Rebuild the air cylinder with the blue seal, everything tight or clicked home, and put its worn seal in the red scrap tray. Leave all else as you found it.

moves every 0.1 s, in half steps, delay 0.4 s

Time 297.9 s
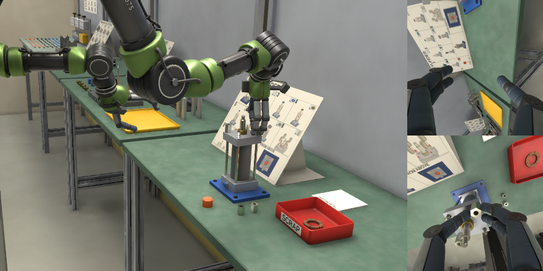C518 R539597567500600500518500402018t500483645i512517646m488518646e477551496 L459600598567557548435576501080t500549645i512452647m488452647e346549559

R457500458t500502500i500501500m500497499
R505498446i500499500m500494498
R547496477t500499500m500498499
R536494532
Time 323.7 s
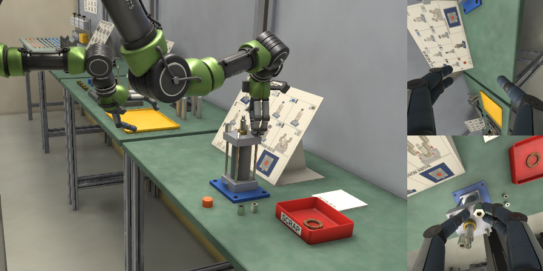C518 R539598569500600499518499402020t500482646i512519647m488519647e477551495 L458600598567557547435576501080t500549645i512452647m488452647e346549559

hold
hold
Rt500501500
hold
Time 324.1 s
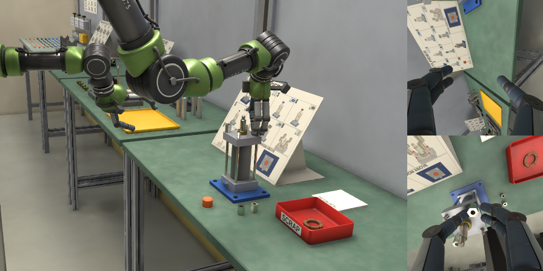C518 R541597568500600500518500402020t500481646i512518647m488517646e478550496 L457600598567556548436577501080t500549645i512452647m488452647e346548559

hold
hold
hold
R501478497t500495499i500506500m500506500
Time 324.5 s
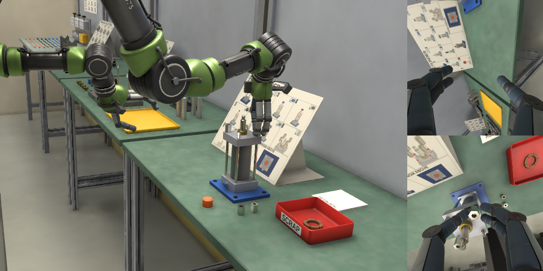C518 R541597568500600500518500402020t500481646i512518647m488517647e478550496 L458600598567557548435576501080t500549645i512452647m488452647e346548559

R498456495t500494499
R493446479500496500500t500494499
R483456455500494500500t500497500m500503500
R472480421501492502500t500500501
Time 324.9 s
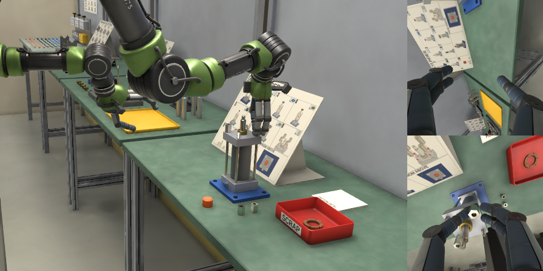C518 R541597568500600500518500402020t500481646i512518647m488517647e478550496 L457600598567557548436576501080t500549645i512452647m488452647e346548559

R462504394501492502500
R456526380500492500500
R456540380500492500500
R462564394498492501500
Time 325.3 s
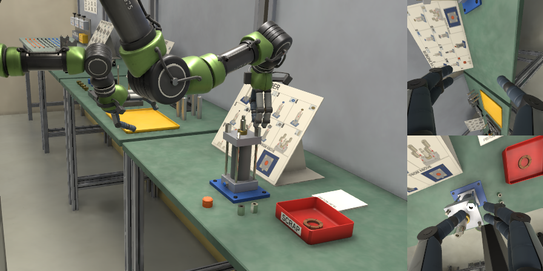C518 R540590566500600500519500402031t500475645i512523647m488523647e478551495 L458600598567557548436576501080t500549645i512452647m488452647e346548559

R470588413498494501500
R481614443498496501500
R491626465
R499632483
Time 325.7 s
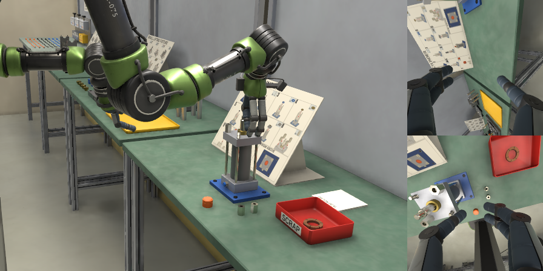C518 R533593547501600501524501403031t500476646i512523647m488524647e467558483 L457600598567556548436576501080t500549645i512452647m488452647e346548559

R500628491
R499612494
R500588496
R498552496
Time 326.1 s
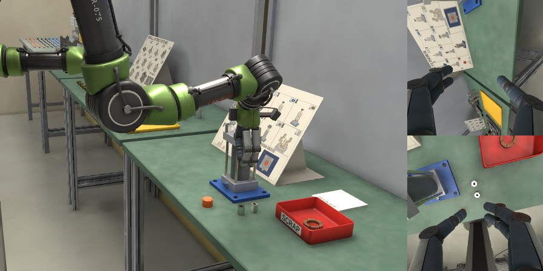C518 R530611535500600500527500404031t500476646i512523647m488524647e460560476 L457600598567556548436576501080t500549645i512452647m488452647e346549559

R499524498
hold
hold
hold
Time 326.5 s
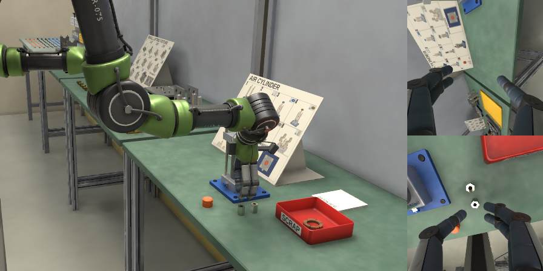C518 R530631534499600500527500404031t500476646i512523647m488524647e460560476 L458600598567557548435576501080t500549645i512452647m488452647e346549559

hold
hold
hold
R497498499
R496498500
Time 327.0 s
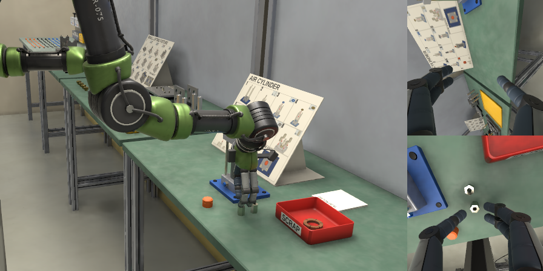C518 R530634534500600500527500404031t500476646i512523647m488524647e461560476 L458600598567557548435576501080t500549645i512452647m488452647e346549559

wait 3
R497504499500486500500
R496512500500472500500
R496518502502462499500
R496520502502462499500
R498518501500462500500
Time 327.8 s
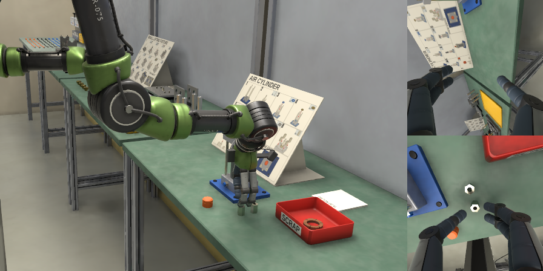C518 R530634534500600500527500404031t500476646i512523647m488524647e461560476 L458600598567557548435576501080t500549645i512452647m488452647e346549559

R496518500500462500500
R496518500500460500500
R496516500500462500500
R496510502500474500500
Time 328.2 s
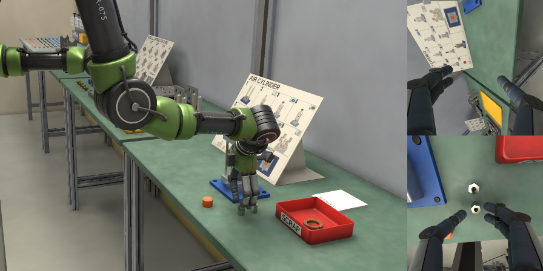C518 R529637534500600500544500410031t500476646i512523647m488524647e464559478 L458600598567557548435576501080t500549645i512452647m488452647e346549559

R498504501
R497502499500496500500
hold
hold
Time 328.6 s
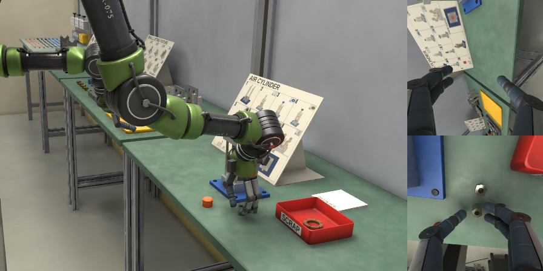C518 R529641534500600500564500423031t500476646i512523647m488524647e468558481 L458600598567557548435576501080t500549645i512452647m488452647e346549559

hold
hold
R501498497t500506500i500494500m500495500
hold
